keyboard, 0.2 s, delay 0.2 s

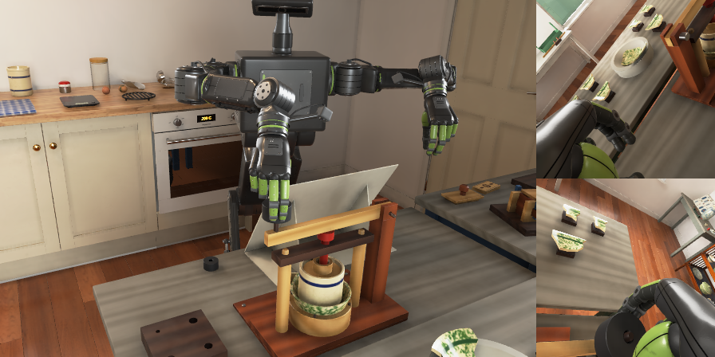R 30 395 830, 0 100 1, -3 1 -100, 49, tips 15 14 124, 24 78 125, 6 79 125, -10 42 56, -22 42 51. L 448 384 1209, -1 100 0, -5 0 100, 32, tips 15 -24 124, 24 -70 125, 7 -71 125, -10 -40 66, -21 -39 59. Base. Camera 1483, 1 37 93, 100 -3 0

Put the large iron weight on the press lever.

R> f5 x15
